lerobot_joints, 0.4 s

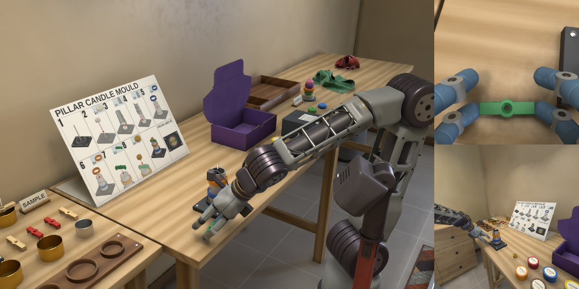R joints -51 -16 132 -36 41 153, 606 240 26, 58 11 -81, 18 -98 0, 50, tips 19 -33 146, 18 33 146, -18 34 147, -18 -34 146. Torso joints 34. Base. Camera 55 976 695, 52 -74 -43, -82 -58 0
{"j1.pos": -50.7, "j2.pos": -16.5, "j3.pos": 131.7, "j4.pos": -35.6, "j5.pos": 41.2, "j6.pos": 153.0, "grip.pos": 39, "thumb_x.pos": 18.6, "thumb_y.pos": -32.7, "thumb_z.pos": 146.1, "index_x.pos": 18.4, "index_y.pos": 32.9, "index_z.pos": 146.4, "middle_x.pos": -18.4, "middle_y.pos": 34.3, "middle_z.pos": 146.5, "ring_x.pos": -18.4, "ring_y.pos": -34.4, "ring_z.pos": 146.4, "t1.pos": 34.2, "forward.pos": 0.0, "left.pos": 0.0, "turn_left.pos": 0.0}

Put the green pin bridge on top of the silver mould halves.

{"j1.pos": -50.7, "j2.pos": -16.4, "j3.pos": 131.8, "j4.pos": -35.7, "j5.pos": 41.0, "j6.pos": 153.2, "grip.pos": 0, "thumb_x.pos": 18.6, "thumb_y.pos": -17.0, "thumb_z.pos": 141.2, "index_x.pos": 18.4, "index_y.pos": 11.5, "index_z.pos": 138.0, "middle_x.pos": -18.4, "middle_y.pos": 10.6, "middle_z.pos": 137.5, "ring_x.pos": -18.4, "ring_y.pos": -11.0, "ring_z.pos": 137.4, "t1.pos": 34.2, "forward.pos": 0.0, "left.pos": 0.2, "turn_left.pos": 0.0}
